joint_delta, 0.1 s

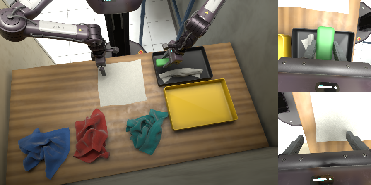R joints 99 35 -117 130 -68 -8 92, 315 -116 46, 0 1 -100, 100 -1 0, 110. L joints 100 77 -111 125 -63 11 48, 372 220 96, 0 -38 -93, -100 1 0, 42. Torso joints 705. Base. Camera 838 -23 1012, -32 8 -94, 15 99 3

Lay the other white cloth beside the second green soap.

R500498498500497500497500 L500500500500500500500495
